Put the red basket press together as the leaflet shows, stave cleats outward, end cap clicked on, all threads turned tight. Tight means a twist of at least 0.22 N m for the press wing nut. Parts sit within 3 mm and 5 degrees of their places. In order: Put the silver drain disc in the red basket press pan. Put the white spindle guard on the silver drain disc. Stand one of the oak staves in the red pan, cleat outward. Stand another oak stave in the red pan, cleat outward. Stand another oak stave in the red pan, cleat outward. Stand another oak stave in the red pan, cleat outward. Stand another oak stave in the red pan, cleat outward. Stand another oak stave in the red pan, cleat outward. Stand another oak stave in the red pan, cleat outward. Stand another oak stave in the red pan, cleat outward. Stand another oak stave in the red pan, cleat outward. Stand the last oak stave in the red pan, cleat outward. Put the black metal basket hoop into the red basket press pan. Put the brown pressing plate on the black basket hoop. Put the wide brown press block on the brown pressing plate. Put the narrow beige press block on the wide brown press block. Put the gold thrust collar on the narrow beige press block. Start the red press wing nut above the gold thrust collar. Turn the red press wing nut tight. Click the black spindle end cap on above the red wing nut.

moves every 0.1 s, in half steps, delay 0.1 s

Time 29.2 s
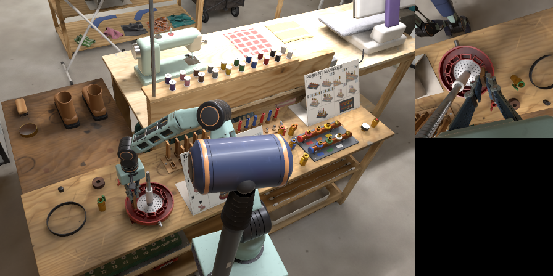C546 R452805456499600499413499451018e524685453

hold
hold
hold
hold
hold
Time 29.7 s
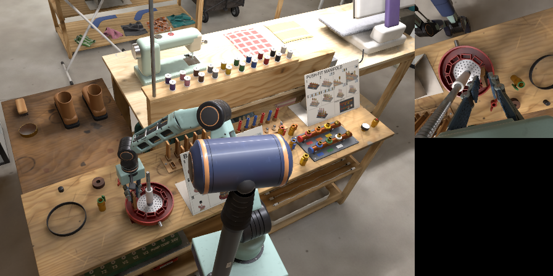C546 R452805455499600499413499451026e524685453

hold
R500468500
R500434500
R500414502
R499410504
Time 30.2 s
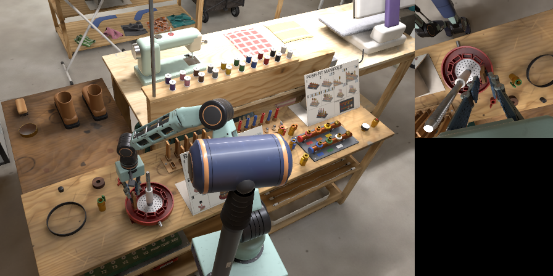C546 R452798455499600499413499451026e527682451

R499408514500500500500
R502412532
R503434564
R504462593
R505498611
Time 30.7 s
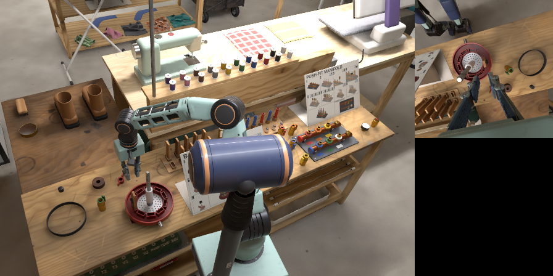C546 R452775463499600500413499451026e534676447

R507524619
R515540617
R527542615502500500500
R542542608
R557544602
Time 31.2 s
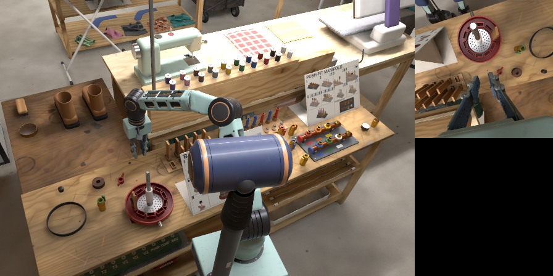C546 R456780494499600499413499451026e534688460

R573544591
R585542580
R595538568e559514524
R602538559e564512519
R603536555e562510515
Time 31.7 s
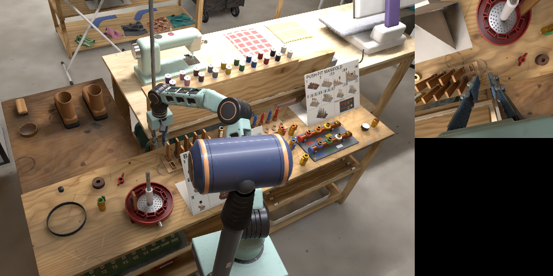C546 R476792517499600499413499451026e544695468

R596540550
R570552538
R540564521
R516562509
R507552503502500500474
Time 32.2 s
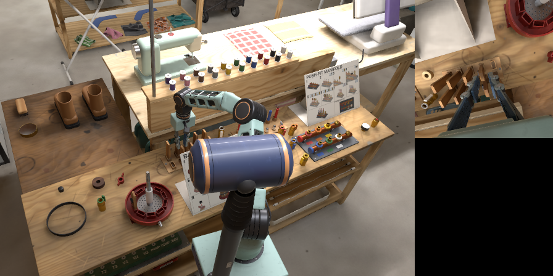C546 R499807529499600499413499451026e556702474

R500530500
hold
hold
hold
hold
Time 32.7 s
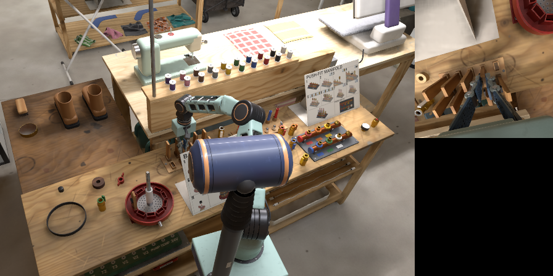C546 R499812529499600500413499451011e556704475

hold
hold
R498466498
R491434495500506500500
R463424484500526498500
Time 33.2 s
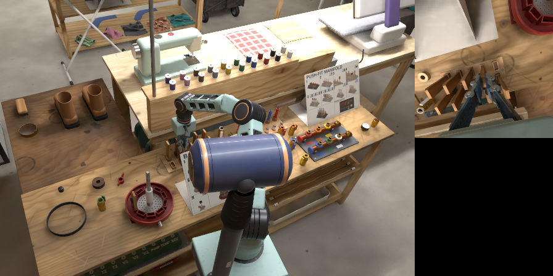C546 R498805529499600501412499453011e556700473

R428436470500546498500
R404448462500558498500
R399454459500564500500
R397458455500566500500
R401462455500568500500
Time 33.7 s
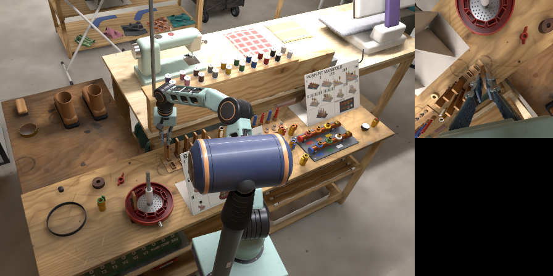C546 R477791520500600500400500499011e543694467

R408460451500568502500
R422458447500566502500
R434458439500568502500
R447462432500568500500
R462460425498568500500
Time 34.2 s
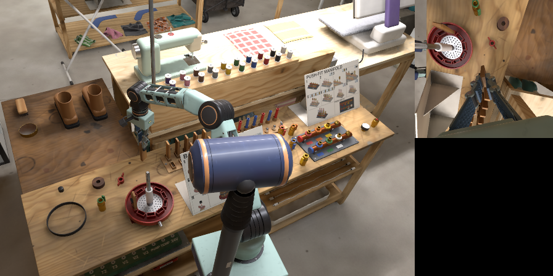C546 R454780505499600501420499560011e526690458

R476458421498566500500
R491458414498566498500e503454449
R502460406498568498500e512448441
R515460400500568500500e522442431
R524460396500568500500
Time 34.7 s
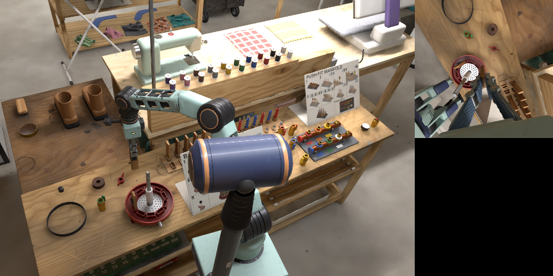C546 R450769481499600500471499596011e525677444

R529464391498568500500
R530478395496566499500
R528514406498560498500
R523550421498550498500
R513578449498532498500
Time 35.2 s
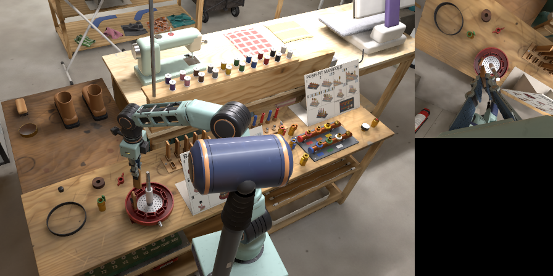C546 R458767453499600501531499595011e533664423

R508592476498516500500
R503596491498506500500
R500590498
R500574500
R502556500
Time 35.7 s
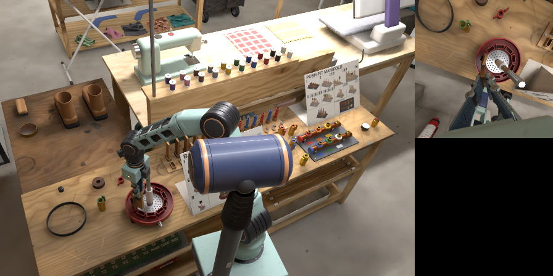C546 R459791448500600499542500591011e526667427

R502530500
hold
hold
hold
R500508498
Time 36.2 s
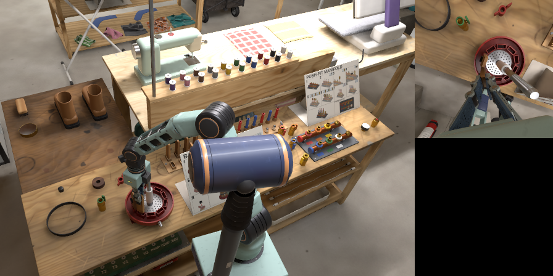C546 R460797448500600500542500591011e523670429

R500516498502500500500
R500518500
R500516500
R500518500
R500520500
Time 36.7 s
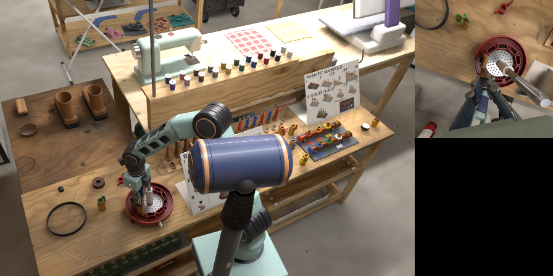C546 R459802448500600501542500591011e521671430

R500522500
R500520500
R500512500
hold
hold
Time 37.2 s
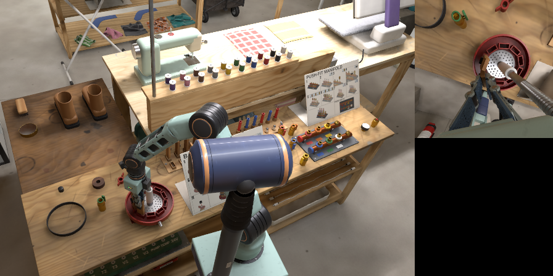C546 R459806448500600501542500591011e519673431

R500502500500500498515
hold
R500500500500500500500
hold
hold
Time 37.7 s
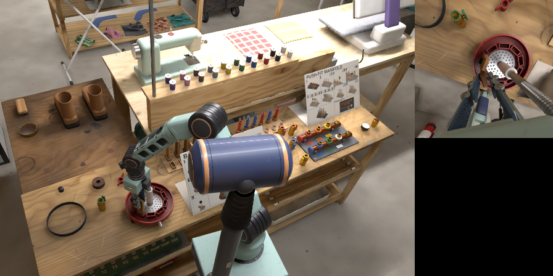C546 R459806448500600500542499591026e518673432

hold
hold
hold
hold
R500470500
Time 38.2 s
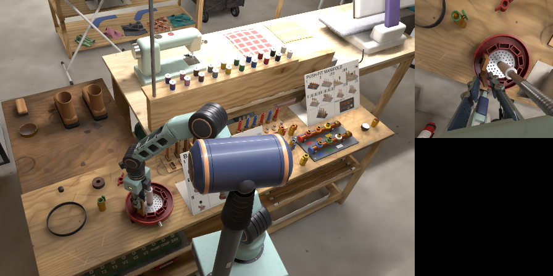C546 R459806448500600500542499591026e518673432

R500436500
R498414500
R498410502
R501408504
R501408508500502500500
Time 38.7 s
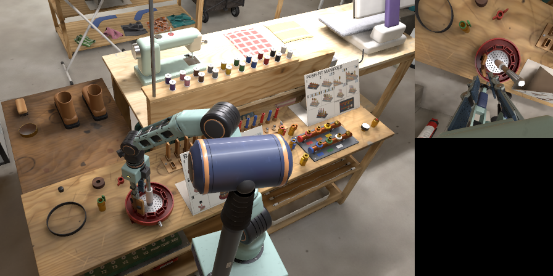C546 R459786448500600501542499591026e526667426

R506408523500506500500
R510412543500510498500
R517430570498514498500
R521450594498518500500
R526476611500522500500
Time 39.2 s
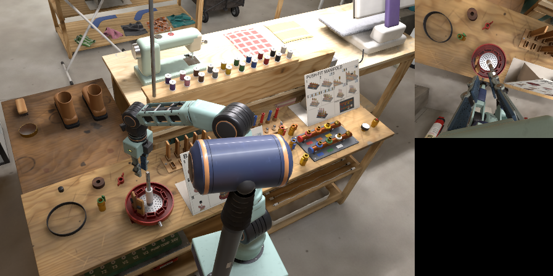C546 R462763460500600500549500587026e534662421

R529496619500526500500
R529516619500526500500
R529530617500524500500
R528544611502522500500
R527556607502522500500
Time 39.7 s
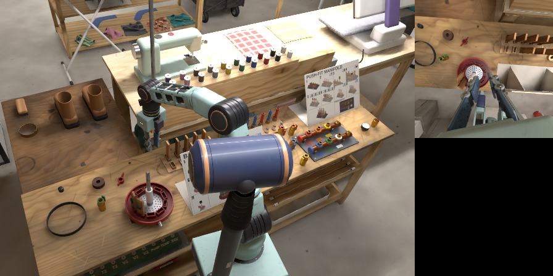C546 R470766492500600499568501573026e533669434

R524566601502522500500
R523572597502520502500
R523578593502518502500
R522580592502518502500
R520582590502518500500
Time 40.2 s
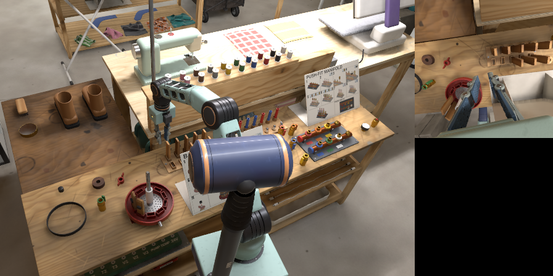C546 R478787522499600499582501557026e528687457

R519582582502518500500
R515582560502514502500
R508578533
R502568512504502499500
R498554502504500499474
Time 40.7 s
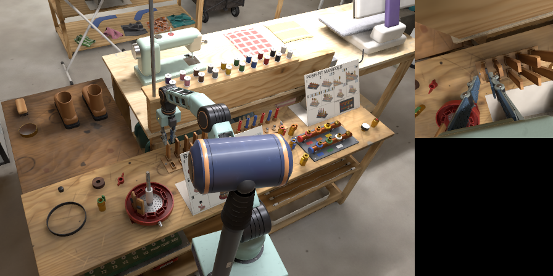C546 R481806535499600499587501549026e525702467

R498530500
hold
hold
hold
hold
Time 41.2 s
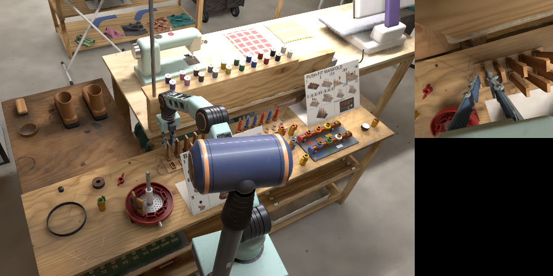C546 R481812536500600500587500549014e524705468

hold
hold
hold
hold
R498466498
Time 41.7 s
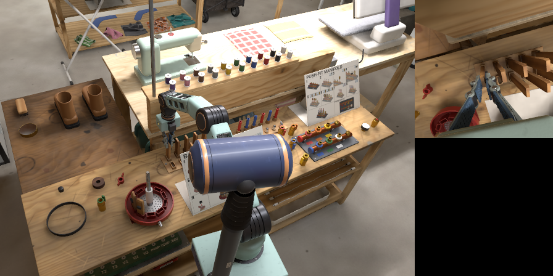C546 R481812535500600500587500549011e524705468

R495434493500492500500e514468487
R487428470500470500500
R479446449498448500500
R473460438498436500500
R470470434498432498500
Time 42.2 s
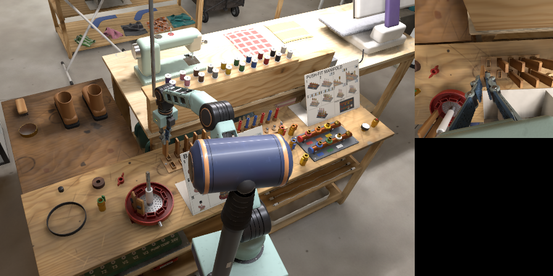C546 R477798528499600501570500571011e527696464

R470476434500432498500
R470478434500432500500
R472478434498432500500
R472482434498432500500
R470488434498432500500
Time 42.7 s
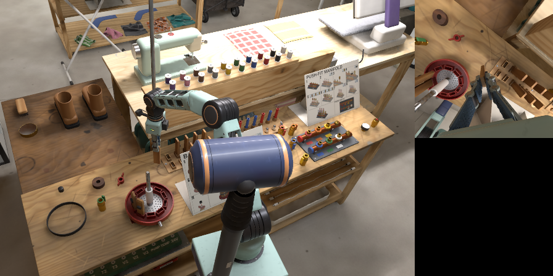C546 R469791509499600500512500599011e529686456

R470490434500432500500
R472496434500432500500
R472500434498432498500
R470504434498432498500
R470506434498432500500
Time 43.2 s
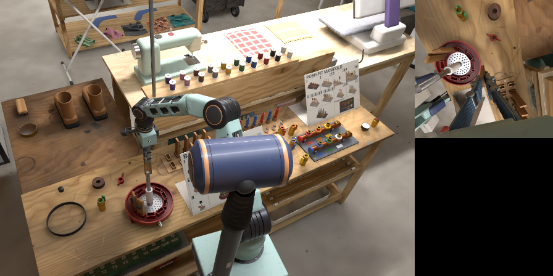C546 R460790489500600500443500582011e529681451

R470508432498432500500
R472512434500434500500
R470514434500434502500
R470514434498434502500
R476520445498444500500
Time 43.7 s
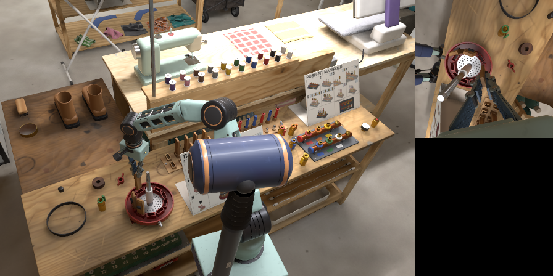C546 R453793473499600500407499537011e528681450

R483526460500458500500
R490518477500478500500
hold
hold
R500500502500500500500
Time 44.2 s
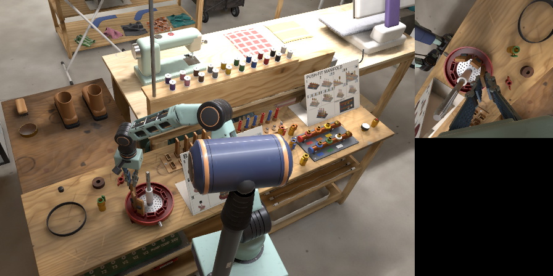C546 R450797465500600500401500512011e525683451

hold
R502508500500500502500
R502514502
R500516502500500502500
R500518500
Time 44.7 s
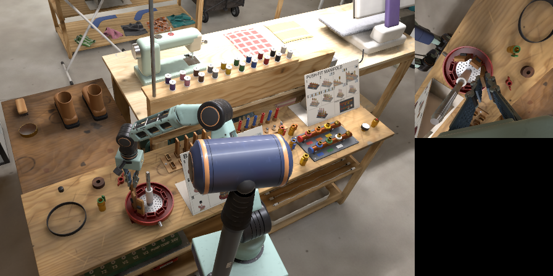C546 R450799466499600500401499512011e525684451

R500518500e498512511
R500520500
R500520500
R500520500
R500512500
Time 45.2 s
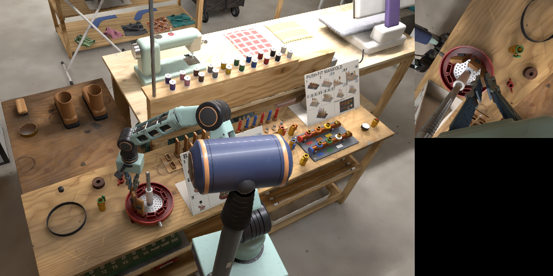C546 R450804466498600500401498512011e524687454

R500504500
hold
hold
R500502500500500500515
hold
R500502500
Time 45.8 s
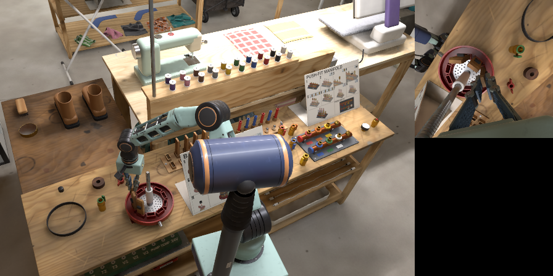C546 R450805466498600500401498512013e523687454

hold
hold
hold
R500468502
R501438506500504500500
